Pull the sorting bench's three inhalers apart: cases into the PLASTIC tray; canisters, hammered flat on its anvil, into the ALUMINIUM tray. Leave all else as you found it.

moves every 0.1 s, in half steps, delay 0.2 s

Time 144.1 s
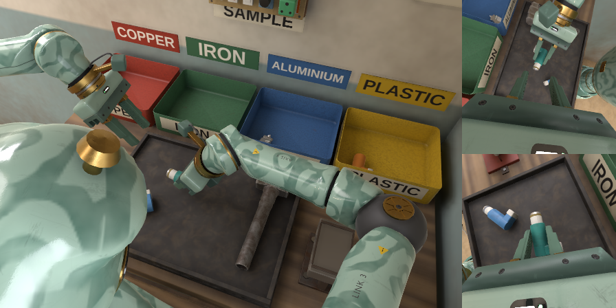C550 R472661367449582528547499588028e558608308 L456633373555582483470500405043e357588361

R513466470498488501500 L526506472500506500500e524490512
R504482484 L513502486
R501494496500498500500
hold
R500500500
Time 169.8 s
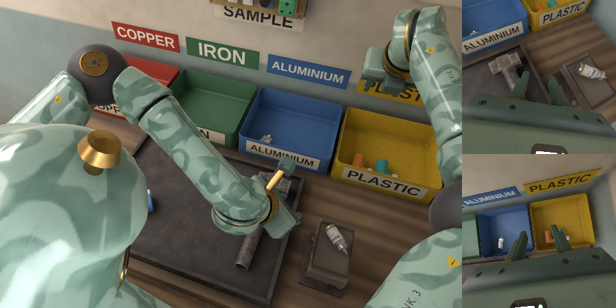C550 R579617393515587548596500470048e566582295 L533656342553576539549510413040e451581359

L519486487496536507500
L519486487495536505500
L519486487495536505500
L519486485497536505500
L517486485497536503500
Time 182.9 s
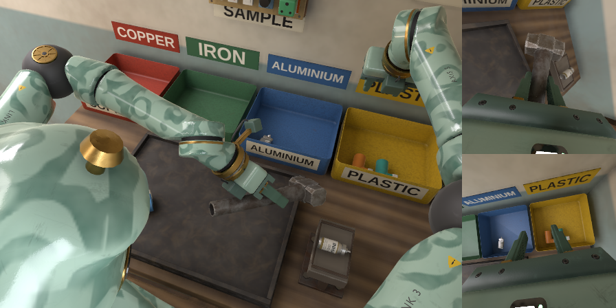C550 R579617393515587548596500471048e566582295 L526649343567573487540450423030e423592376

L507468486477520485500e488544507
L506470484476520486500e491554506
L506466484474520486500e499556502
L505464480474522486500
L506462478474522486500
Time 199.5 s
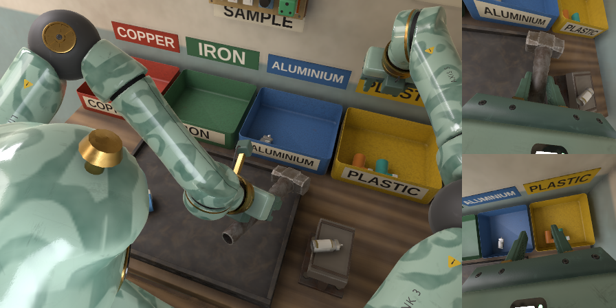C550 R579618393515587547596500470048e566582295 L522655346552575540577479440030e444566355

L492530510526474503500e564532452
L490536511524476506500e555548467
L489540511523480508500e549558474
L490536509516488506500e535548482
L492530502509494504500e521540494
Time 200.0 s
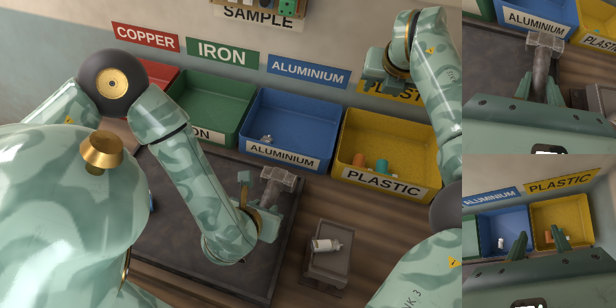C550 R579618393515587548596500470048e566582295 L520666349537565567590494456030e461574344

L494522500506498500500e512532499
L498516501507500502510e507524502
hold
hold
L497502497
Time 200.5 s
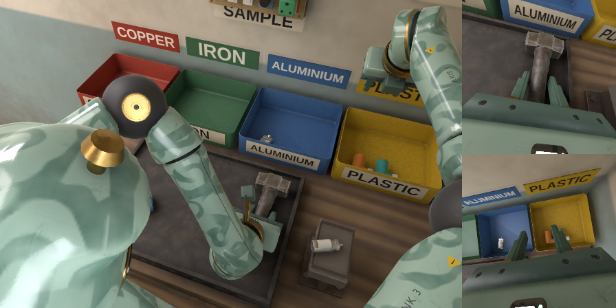C550 R579617393515587548596500470048e566582295 L520673351531562572592500460040e466585344

hold
hold
hold
L496484493e497496503
L494466485e490488509
L499446473499508502500e482470511
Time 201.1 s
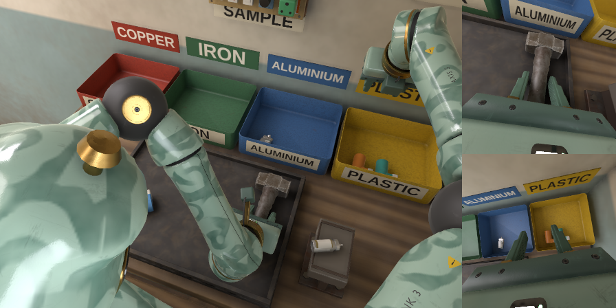C550 R578617393515587548596500470048e566582295 L519673350532561572592500460040e466585344

L507436465497518505500e477454506
L514446465493526506500
L521464470490532509500
L526472474490532509500
L526474474490534509500
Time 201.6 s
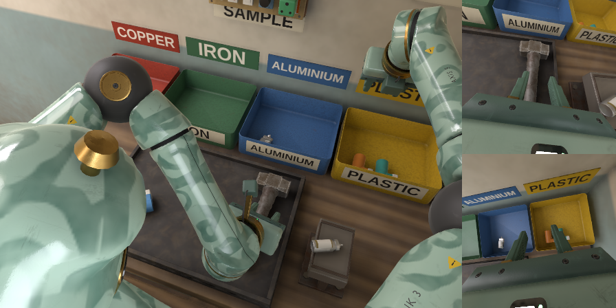C550 R578617393515587548596500471048e566582295 L520661343538565566586502449040e461577346

L523474471492534508500
L521474470494534508500
L520474466496534507500
L519474464496534507500
L521474463496534507500
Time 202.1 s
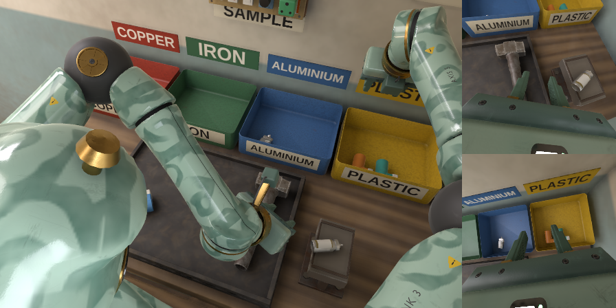C550 R578617393515587548596500470048e566582295 L527654336550573546565504424040e454574352

L524474465496534507500
L526476466495536505500
L525478469493536504500
L523480471493534504500e495504505
L521484472495534505500
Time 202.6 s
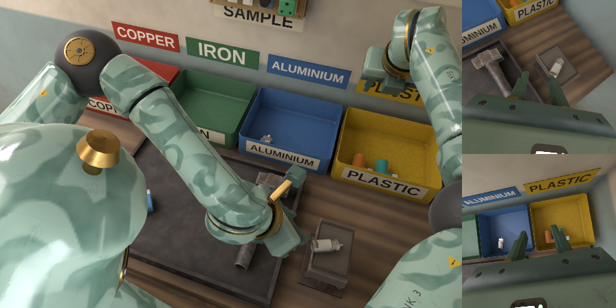C550 R579617393515587548596500470048e566582295 L533647326556578526537504407040e451573354

L518486474497528505500
L512488482497518503500
L504494491498510501500
hold
hold
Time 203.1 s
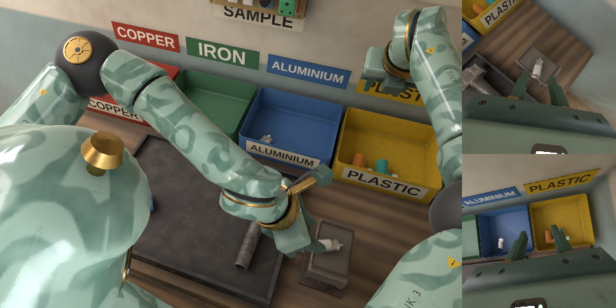C550 R579617393515587548596500470048e566582295 L539643319557582507511500401040e451574355

hold
hold
L498502501
hold
hold
hold
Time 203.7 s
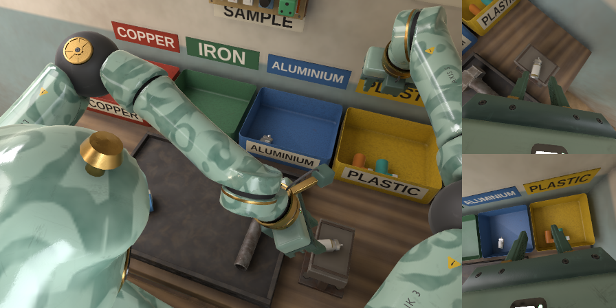C550 R579617393515587548596500470048e566582295 L539643319558582505509500400040e450575356

L504510501501500502497
L511524503
L518540506500502500500
L521548509500504500500
L519542507
L513534503
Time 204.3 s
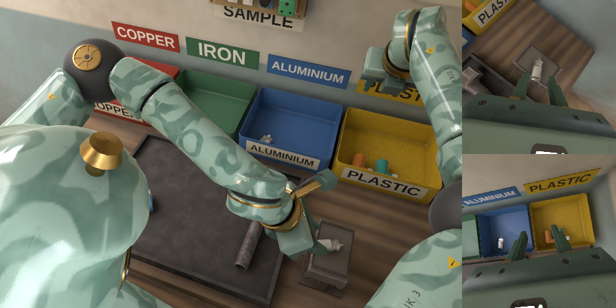C550 R579617393515587548596500470048e566582295 L541648320557582505508500400037e453578356

L508522500500500500497
L504512501
hold
L499500498
L499498498500500500466
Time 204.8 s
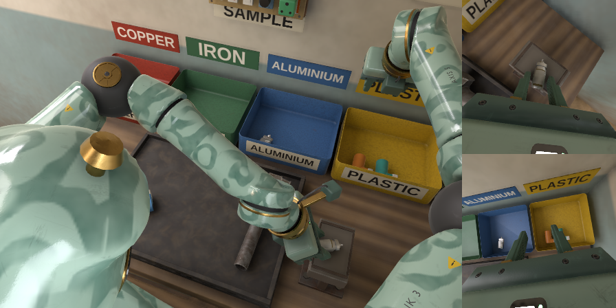C550 R579617393515587548596500470048e566582295 L545656321557582504507500400034e456585355

hold
hold
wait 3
L499492498502504499500
L501484498502510499500
L506484498500522500500
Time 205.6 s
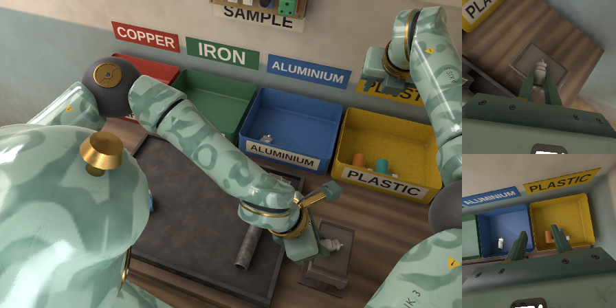C550 R579617393515587548596500470048e566582295 L545657321557582504507500400022e456585355

L508490498498532501500
L508496498500536500500
L508500498500536500500
L508506498500532500500
L506512498499528498500
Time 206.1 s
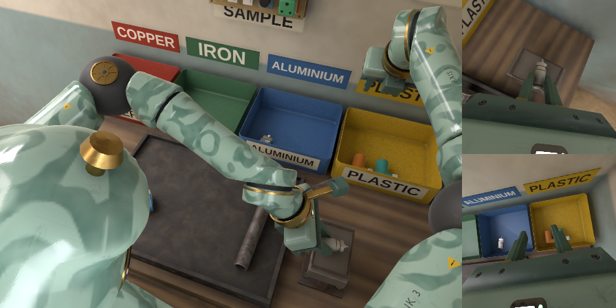C550 R579617393515587548596500470048e566582295 L547654321556582492484500401022e454586358

L502512499499516498500
L500508500500506500510
L499504498
hold
hold
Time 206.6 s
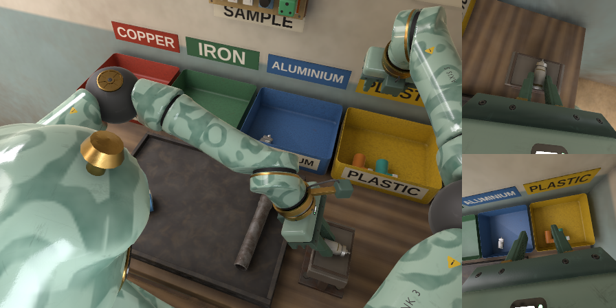C550 R579617393515587548596500470048e566582295 L548656321554582480465500406027e454592360

hold
hold
L498482501500498500500
L497466503502492499500
L488468509501482498500e487460499
L481478515501472496503e482456501
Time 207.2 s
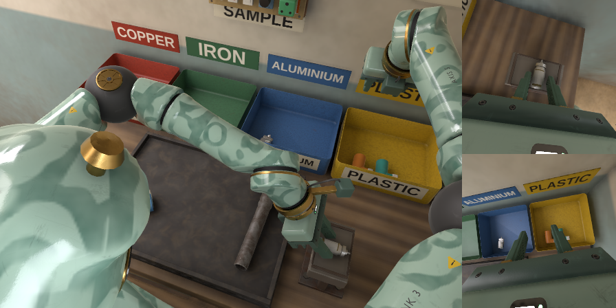C550 R579618393515587548596500470048e566582295 L548654321554582481466500406032e454592360

L477490523500466494500
L476502525500462494504
L474506526500462494500
L472508526502462493500
L471510524502462493500
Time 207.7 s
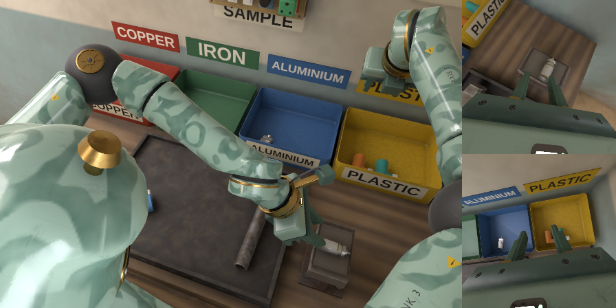C550 R578618393515587548596500471048e566582295 L542651326561580498495502400036e449582360

L469512523502462491503
L471512522502462491500
L470512520504462491500
L472512518504462493500
L472512518503462495503
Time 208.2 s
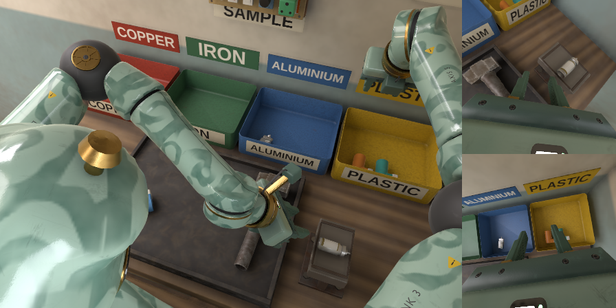C550 R578617393515587548596500471048e566582295 L534654333563574522530503405039e448581361

L472512518501462498500
L474510517501462498500e523492477
L474508517503462497500
L476508517503462497500
L476508517501462498500
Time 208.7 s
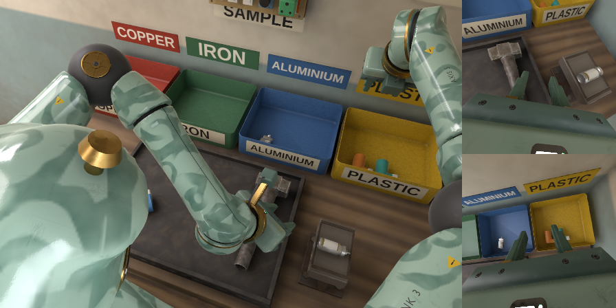C550 R578617393515587548596500470048e566582295 L527658338554571545562503422042e452580357

L474506517501462496503
L471506516503462495500
L473504514503462495500
L478504510503470497500
L484504509501480498500
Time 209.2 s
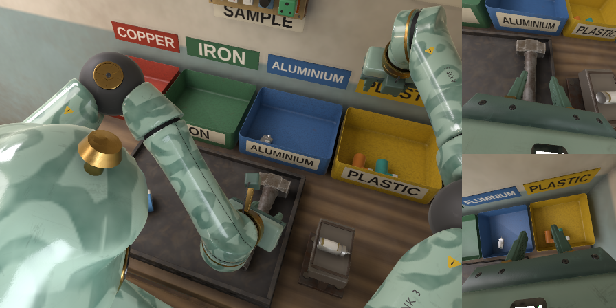C550 R578617393515587548596500470048e566582295 L520660343537568564586501449045e457580352

L491502505501488498500
hold
L499498498
hold
hold
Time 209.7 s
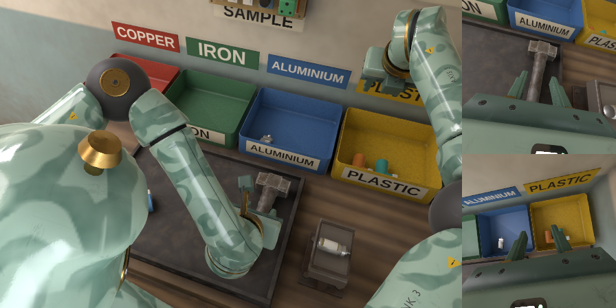C550 R579617393515587548596500470048e566582295 L517660345529566569592500461045e460581350

hold
L501510504
L503524510501502502497
L507540517
L508548523498502501497
L508544523
L508534523
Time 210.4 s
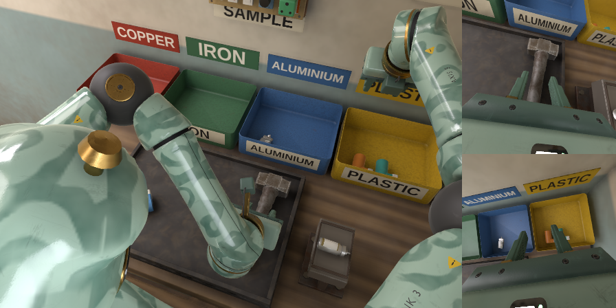C550 R579617393515587548596500470048e566582295 L518665347529566569592501461042e461585351

L506522515
L503512510
L501504504
hold
L500500500500500500461
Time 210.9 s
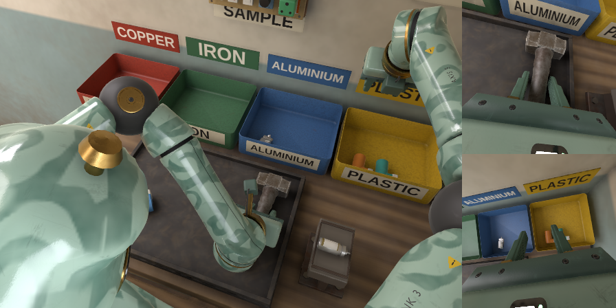C550 R579617393515587548596500470048e566582295 L520674352530567568592500460039e461592353

hold
hold
hold
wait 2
L499478498500502500500
L501454498498504499500
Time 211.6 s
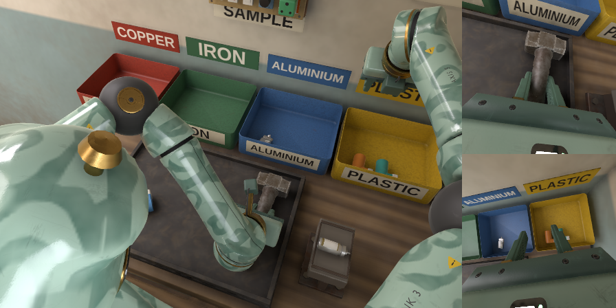C550 R579617393515587548596500470048e566582295 L520674352530567568592500460030e461592353

L507434494492512492500
L508426483486520487500
L508438483484526488500
L509458487484528488500e446490537
L507470488484528488500e446502537
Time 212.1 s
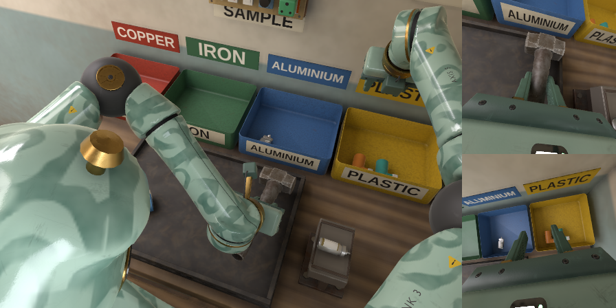C550 R579617393515587548596500471048e566582295 L521663350538572558587493452030e453585359

L505472488486530487500e445508535
L501474489485530490500e443512534
L499476490485528490500e442518532
L499472490484528488500e443518528
L497472490482528488500e444514523
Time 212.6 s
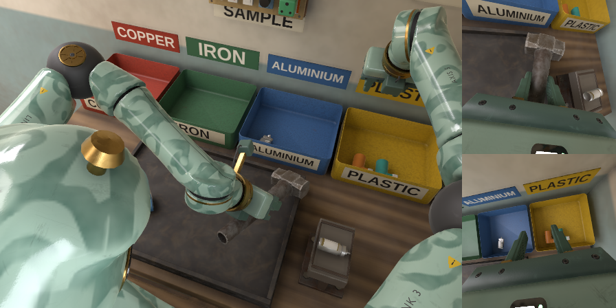C550 R579618393515587548596500470048e566582295 L522657347556577530569476432030e436587370

L498470492480526489500e451512517
L499466490478526489500e456512514
L501464489478524489500e460514513
L503462489478522487500e469512508
L505464488478522487500e473522509
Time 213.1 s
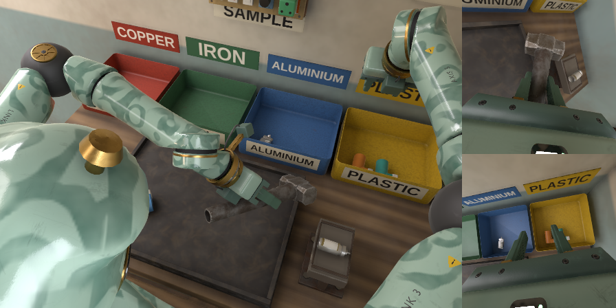C550 R579618393515587548596500471048e566582295 L522651344565576497548456424030e422591376

L507464488477520485500e482534509
L509464485476520486500e488542507
L510460485474520486500e495548503
L509460481474520486500e501554502
L511462478474520486500e506556498
